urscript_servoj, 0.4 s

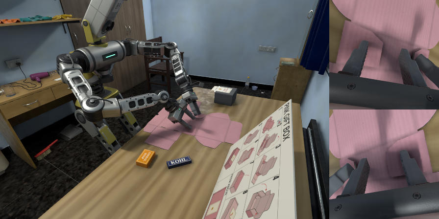R joints 62 26 -75 82 45 -51 69, 601 -44 36, 58 34 -74, -1 -91 -42, 50. L joints 86 26 -111 82 57 -32 86, 603 54 35, 56 -35 -75, -1 -91 42, 50. Torso joints 359. Base. Camera 835 -734 528, -42 76 -49, 89 45 -6
servoj([1.0771, 0.4493, -1.3031, 1.4384, 0.7820, -0.8898, 1.2128]) # right
rq_move(139) # right
servoj([1.4963, 0.4592, -1.9373, 1.4329, 1.0016, -0.5562, 1.4937]) # left
rq_move(140) # left
set_torso([0.359])
set_base([0.000, 0.000, 0.0000])

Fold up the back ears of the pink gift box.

servoj([1.2265, 0.5142, -1.3372, 1.5511, 1.0724, -1.2477, 1.0837]) # right
servoj([1.6757, 0.5117, -1.9819, 1.5495, 1.4317, -0.8436, 1.1610]) # left
rq_move(139) # left
set_torso([0.357])
set_base([0.000, 0.000, -0.0004])
